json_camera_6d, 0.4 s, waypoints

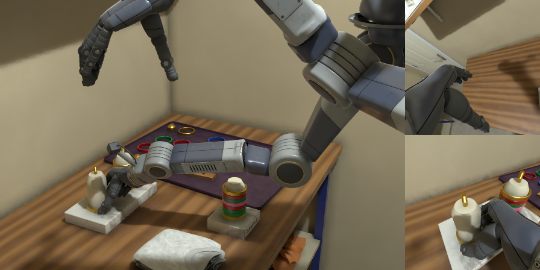R -262 172 1302, -59 79 16, -28 -38 88, 36, tips 15 12 124, 15 81 125, 6 45 65, -10 42 58, -22 41 52. L -104 -90 744, 1 92 40, 100 -1 1, 96, tips 15 12 123, 21 -106 124, 4 -106 125, -13 -107 122, -28 -104 102. Base. Camera 721, -1 -92 -40
{"right": {"position": [-0.262, 0.172, 1.302], "rotation": [-0.759, -0.476, -0.444, -0.277, -0.381, 0.882], "gripper": 0.036, "thumb": [0.015, 0.012, 0.124], "index": [0.015, 0.081, 0.125], "middle": [0.006, 0.045, 0.065], "ring": [-0.010, 0.042, 0.058], "little": [-0.022, 0.041, 0.052]}, "left": {"position": [-0.104, -0.090, 0.744], "rotation": [-0.014, -0.396, 0.918, 1.000, -0.013, 0.009], "gripper": 0.096, "thumb": [0.015, 0.012, 0.123], "index": [0.021, -0.106, 0.124], "middle": [0.004, -0.106, 0.125], "ring": [-0.013, -0.107, 0.122], "little": [-0.028, -0.104, 0.102]}, "base": [0.000, 0.000, 0.000]}

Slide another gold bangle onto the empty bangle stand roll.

{"right": {"position": [-0.262, 0.172, 1.302], "rotation": [-0.764, -0.471, -0.441, -0.273, -0.382, 0.883], "gripper": 0.039, "thumb": [0.016, 0.009, 0.124], "index": [0.015, 0.083, 0.125], "middle": [0.006, 0.045, 0.065], "ring": [-0.010, 0.042, 0.058], "little": [-0.021, 0.041, 0.052]}, "left": {"position": [-0.104, -0.090, 0.744], "rotation": [-0.013, -0.397, 0.918, 1.000, -0.012, 0.009], "gripper": 0.096, "thumb": [0.015, 0.012, 0.123], "index": [0.021, -0.106, 0.124], "middle": [0.004, -0.106, 0.125], "ring": [-0.013, -0.107, 0.122], "little": [-0.028, -0.104, 0.102]}, "base": [0.000, 0.000, 0.000]}
